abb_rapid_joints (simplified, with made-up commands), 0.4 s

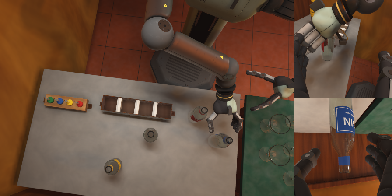R joints 102 -13 -111 96 -51 -40 72, 519 249 182, 65 42 -64, -54 84 0, 83, tips 0 -52 145, 23 50 147, 0 50 147, -23 50 147. L joints -41 39 55 132 -68 37 139, 343 287 255, 47 -85 -22, -86 -50 9, 126, tips 0 76 145, 23 -74 147, 0 -74 147, -23 -74 147. Torso joints 723. Base. Camera 718 -20 1169, -18 -8 -98, -41 91 0
T_ROB_R: MoveAbsJ [102.1,-12.7,-110.8,96.5,-51.2,-39.7,72.1], v10, fine, tool0;
T_ROB_R: g_MoveTo 83.5;
T_ROB_R: Set_thumb [0.0,-51.5,145.0];
T_ROB_R: Set_index [23.0,49.7,146.8];
T_ROB_R: Set_middle [0.0,49.7,146.8];
T_ROB_R: Set_ring [-23.0,49.7,146.8];
T_ROB_L: MoveAbsJ [-41.3,38.6,55.1,132.4,-67.8,37.2,139.3], v10, fine, tool0;
T_ROB_L: g_MoveTo 126.1;
T_ROB_L: Set_thumb [0.0,75.7,144.9];
T_ROB_L: Set_index [23.0,-74.1,146.5];
T_ROB_L: Set_middle [0.0,-74.1,146.5];
T_ROB_L: Set_ring [-23.0,-74.1,146.5];
Set_torso [722.7];
Set_base [0.0,0.0,0.0];

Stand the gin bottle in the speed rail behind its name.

T_ROB_R: MoveAbsJ [99.1,-14.1,-113.3,90.3,-46.0,-38.8,66.6], v100, fine, tool0;
T_ROB_R: g_MoveTo 79.9;
T_ROB_R: Set_thumb [0.0,-48.0,145.0];
T_ROB_R: Set_index [23.0,46.6,146.8];
T_ROB_R: Set_middle [0.0,46.6,146.8];
T_ROB_R: Set_ring [-23.0,46.6,146.8];
T_ROB_L: MoveAbsJ [-41.3,38.7,55.0,132.3,-67.7,37.2,139.3], v10, fine, tool0;
Set_base [-0.1,-0.1,0.0];
